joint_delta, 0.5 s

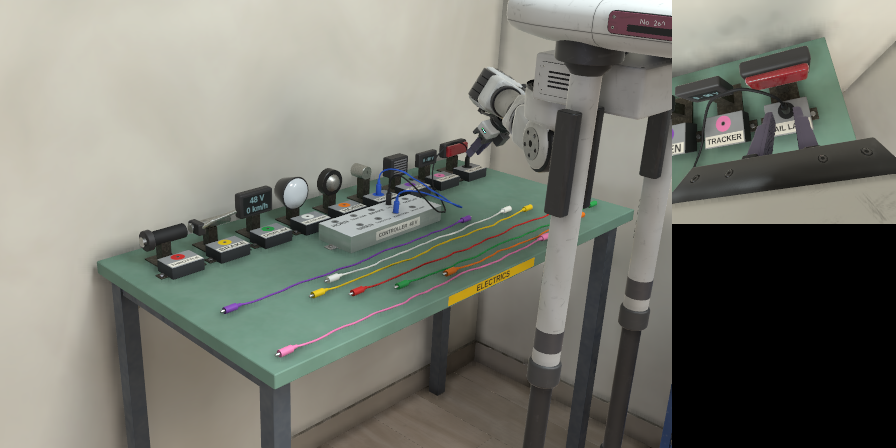R joints 29 95 118 48 -73 -66 -87, 824 -518 81, 63 1 -78, 1 -100 0, 26. Torso joints 668. Base. Camera -553 1283 732, 68 -63 -37, -67 -74 1

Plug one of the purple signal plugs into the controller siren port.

R419652449697451407466500 T499
